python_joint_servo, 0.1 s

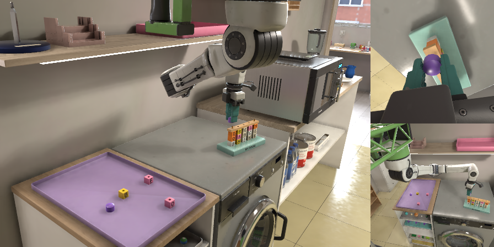R joints 9 63 79 81 -62 -96 -156, 638 -421 157, 0 0 -100, 93 -36 0, 25. Torso joints 579. Base. Camera -83 704 624, 62 -70 -35, -74 -67 3
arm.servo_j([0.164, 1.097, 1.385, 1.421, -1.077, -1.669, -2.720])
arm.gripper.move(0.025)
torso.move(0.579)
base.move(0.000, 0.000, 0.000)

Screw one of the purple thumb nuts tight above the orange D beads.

arm.servo_j([0.175, 1.092, 1.387, 1.413, -1.062, -1.655, -2.723])
arm.gripper.move(0.016)
